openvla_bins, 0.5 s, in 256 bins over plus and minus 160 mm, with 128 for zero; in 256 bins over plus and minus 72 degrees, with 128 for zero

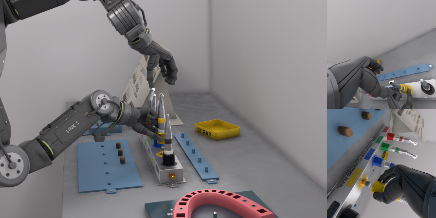R -6 73 1444, 84 54 -9, 25 -23 94, 25, tips 13 20 104, 20 58 105, 5 58 105, -8 36 47, -19 35 42. L -5 -71 1406, 3 97 25, -82 16 -55, 50, tips 13 -8 105, 18 -71 106, 3 -71 105, -11 -71 103, -23 -73 92. Base. Camera 514, -3 -97 -25

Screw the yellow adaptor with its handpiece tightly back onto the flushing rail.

128 128 128 128 128 128 34 128 128 128 128 128 128 128 128 128 128 128 128 128 128 128 128 166 137 127 96 120 118 128 124 128 128 133 128 128 133 128 128 133 128 128 133 128 128 128 128
